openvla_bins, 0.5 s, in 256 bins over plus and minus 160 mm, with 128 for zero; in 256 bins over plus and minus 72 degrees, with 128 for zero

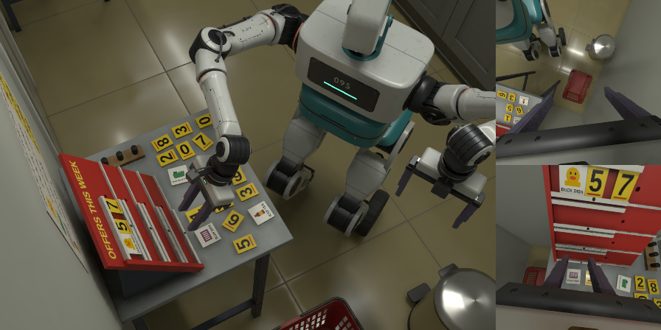R -146 128 1426, -44 62 65, -44 -78 44, 48. L 402 91 1284, -2 49 87, 83 49 -26, 128. Camera 1464, 2 -49 -87

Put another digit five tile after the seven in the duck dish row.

205 161 176 143 156 114 95 128 128 128 128 128 128 255
